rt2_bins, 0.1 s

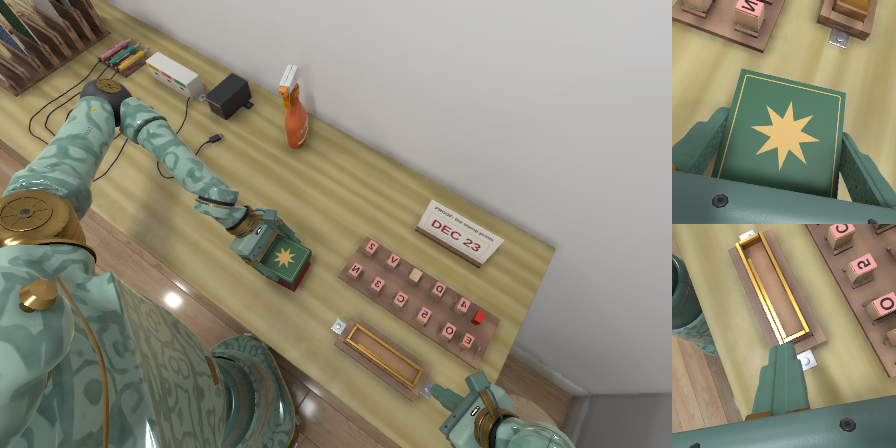R 510 -241 1013, -13 52 -85, 97 24 0, 0. L 374 153 954, 36 -53 -77, -82 -57 0, 89. Base. Camera 331 -157 1734, 22 38 -90, 88 -47 1

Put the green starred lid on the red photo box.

0 128 128 128 128 128 128 255 128 128 128 128 128 128 55 128 128 128
